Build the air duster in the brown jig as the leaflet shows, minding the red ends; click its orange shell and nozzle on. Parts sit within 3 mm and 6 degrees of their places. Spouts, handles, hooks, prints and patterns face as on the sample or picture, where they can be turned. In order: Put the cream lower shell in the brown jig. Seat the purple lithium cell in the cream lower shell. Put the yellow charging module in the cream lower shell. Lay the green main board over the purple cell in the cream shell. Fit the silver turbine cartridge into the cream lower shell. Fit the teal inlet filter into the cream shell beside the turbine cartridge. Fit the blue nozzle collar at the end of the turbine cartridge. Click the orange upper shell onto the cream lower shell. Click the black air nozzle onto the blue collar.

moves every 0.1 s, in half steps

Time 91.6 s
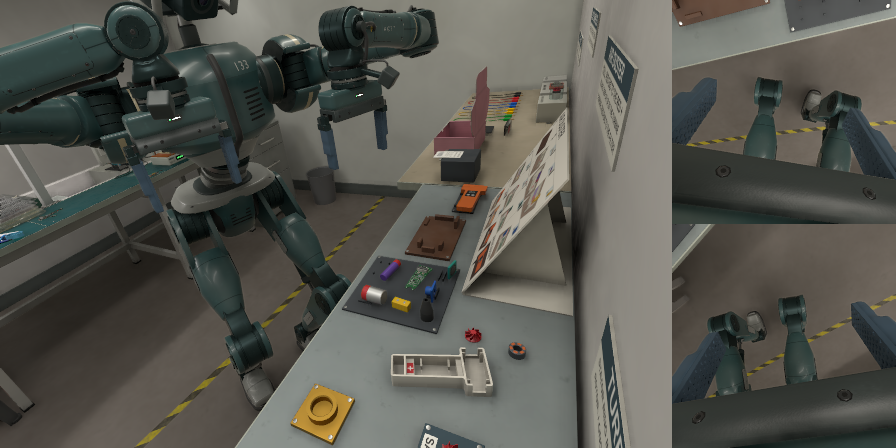C529 R439548374500600500419500441110e367505357 L501557417500600500419500441110e543512478

hold
B502499502
B506495507
B512489514
B518483521
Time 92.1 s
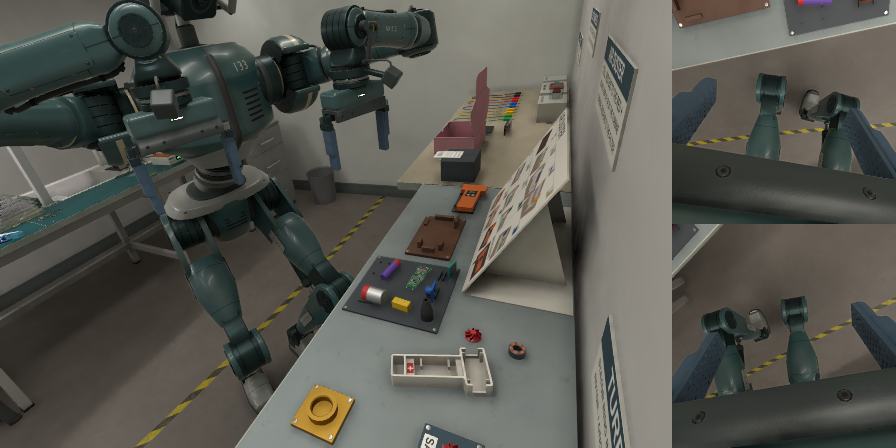C529 R441548370500600499421500439110e369505353 L502557415500600499421500439110e542512478

B524478527
B529474532
B533471537
B537468542
B540466545
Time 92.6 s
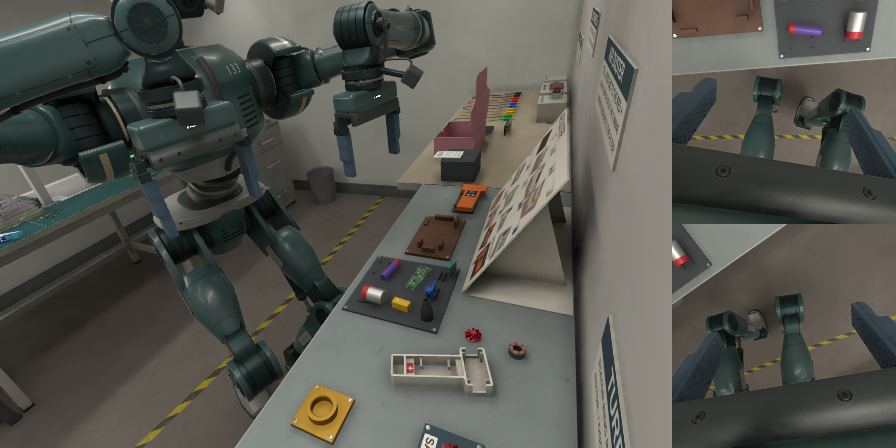C529 R453548352500600500429500429110e382505328 L508557405500600499429500429110e540512472

B541465547
B542464547
B542464547
B541465546
B538467543
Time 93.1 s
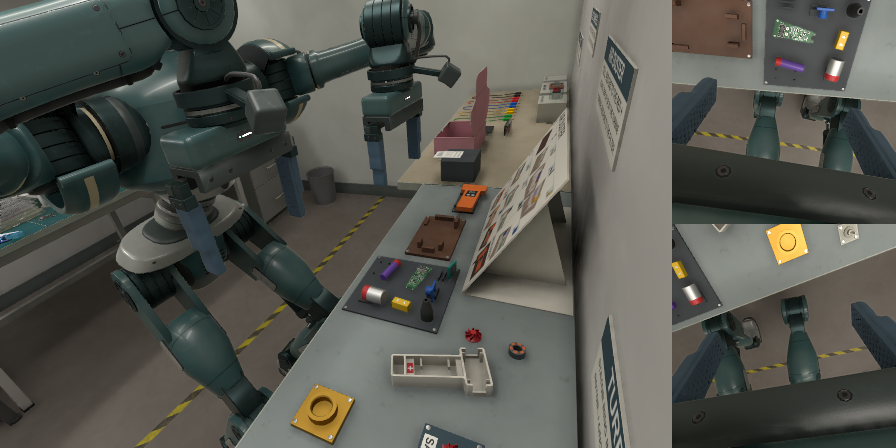C529 R472548332500600500442500418110e407505296 L518557393501600500442500418110e537512465

B535470540
B531473535
B526477530
B520482524
B515487518
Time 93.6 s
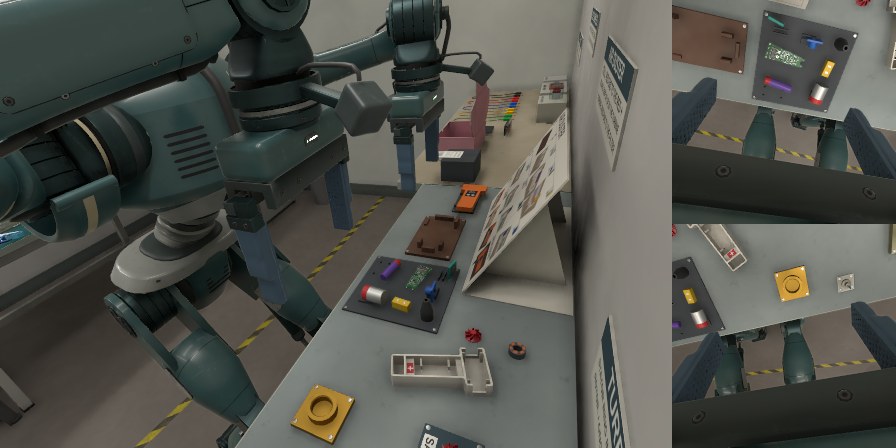C529 R487548320500600500452500412110e428505276 L525557386501600500452500412110e536512460

B509492510
hold
hold
hold
hold
hold
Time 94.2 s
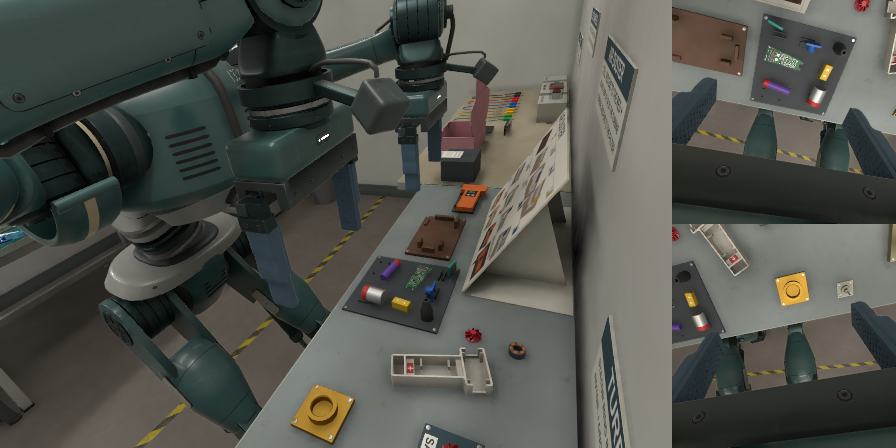C529 R488548320500600500453500412110e431505273 L526557386501600500453500412110e536512459

L497510485500498500496
L495520466500494500487
L491536443500490500500
L489546424500486500488
L486552412500484500500
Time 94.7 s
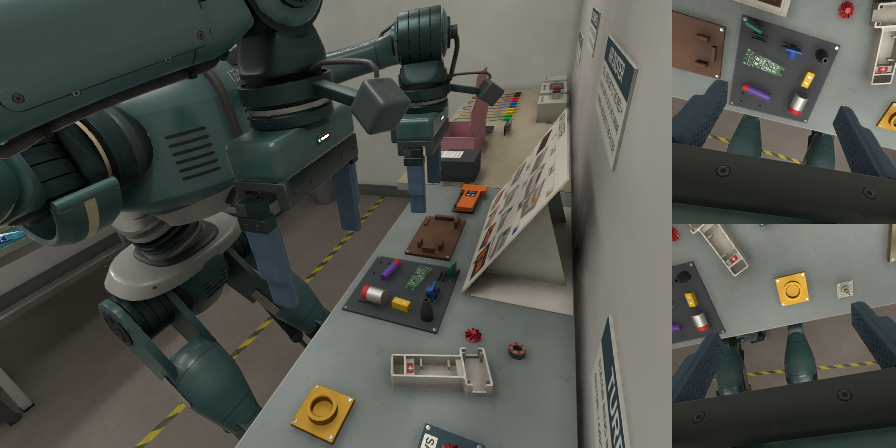C529 R488548319500600500453500412110e431505273 L524564375500600500459500409088e538514448

L486554409500484500489
L487556407500484500500
L486556406498482499489e484522405
L486558406498482499500e479524408
L486556406498482499489e473526411
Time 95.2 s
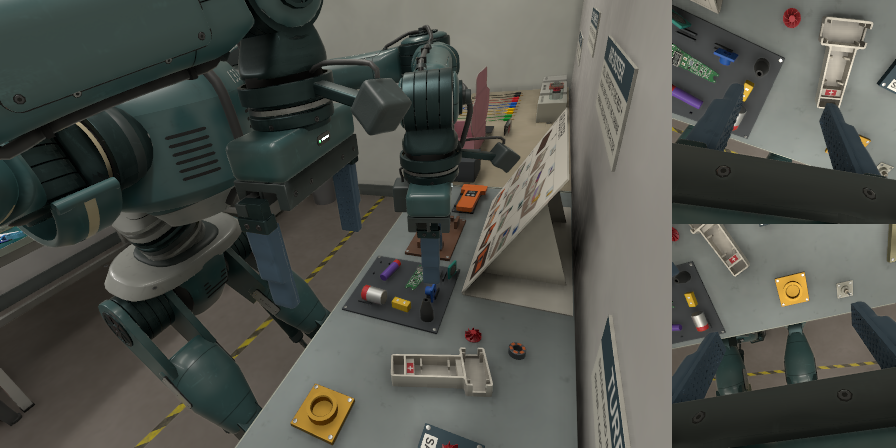C529 R488548319500600500453500412110e431505273 L521578351500600501473501404067e535521423

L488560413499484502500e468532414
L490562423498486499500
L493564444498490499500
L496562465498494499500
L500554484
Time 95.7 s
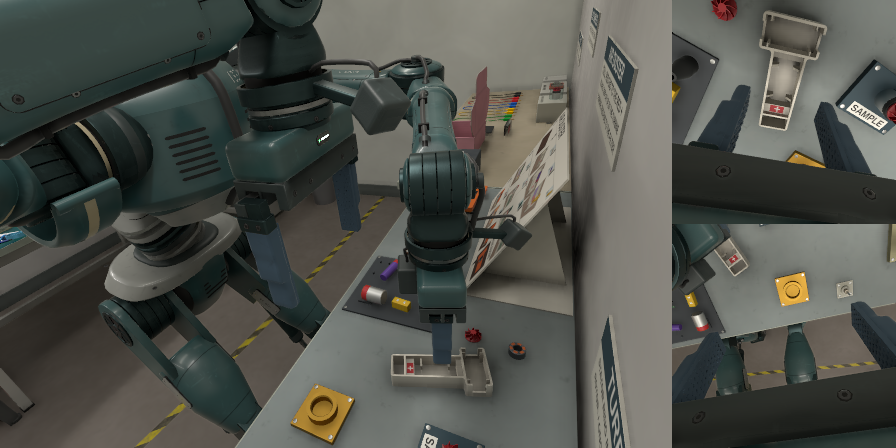C529 R488548319500600500453500412110e431505273 L518594334500600501484501401057e528530406

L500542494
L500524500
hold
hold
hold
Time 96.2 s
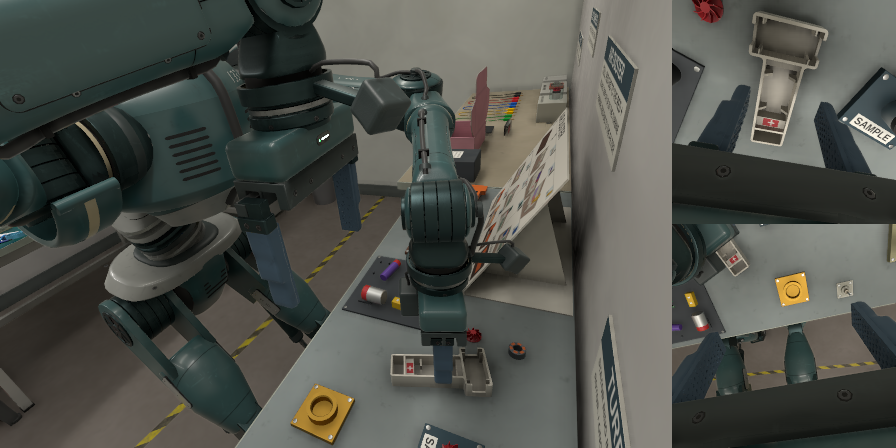C529 R488548319500600500453500412110e431505273 L518600333500600500484500401057e527533406

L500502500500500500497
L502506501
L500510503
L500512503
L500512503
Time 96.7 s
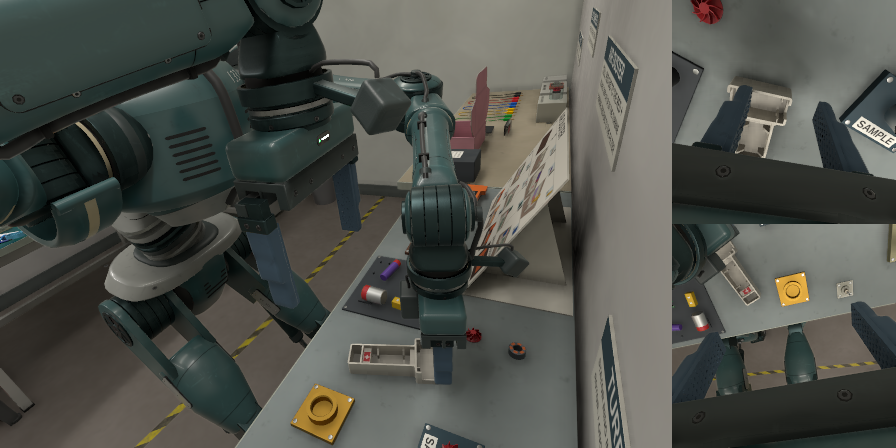C529 R488548319500600500453500412110e431505273 L518602333500600500484500401054e527534406

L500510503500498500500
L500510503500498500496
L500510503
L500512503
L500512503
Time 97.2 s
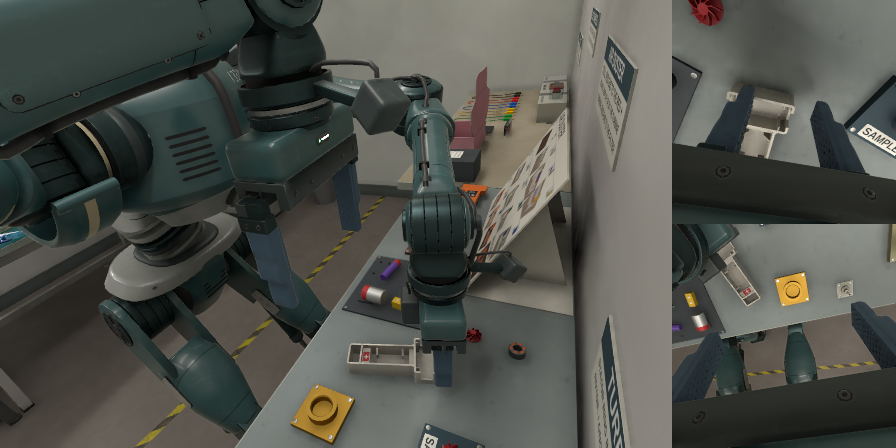C529 R488548319500600500453500412110e431505273 L518605334500600500485500401050e527535406

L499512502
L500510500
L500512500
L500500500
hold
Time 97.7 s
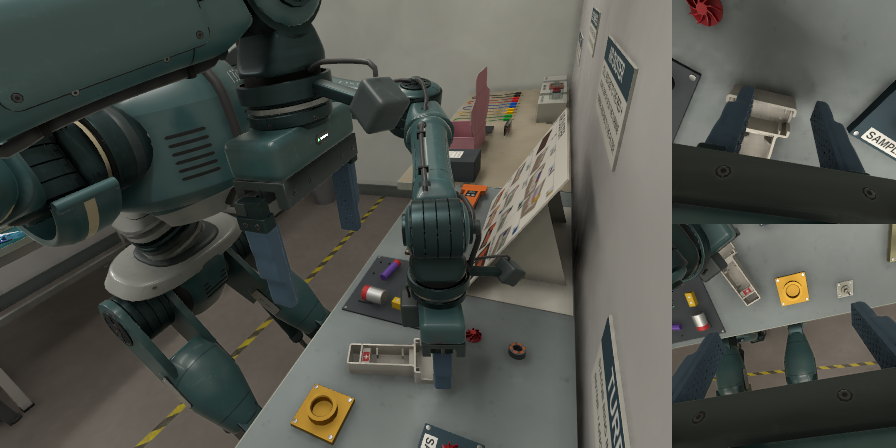C529 R488548320500600500453500412110e431505273 L518606334500600501485501401050e526536406

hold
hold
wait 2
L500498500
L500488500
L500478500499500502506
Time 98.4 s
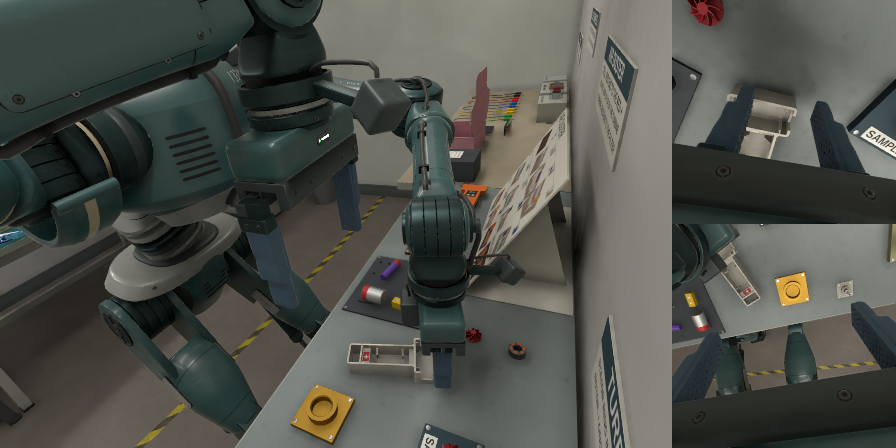C529 R488548319500600500453500412110e431505273 L518605334500600500485500401050e527536407

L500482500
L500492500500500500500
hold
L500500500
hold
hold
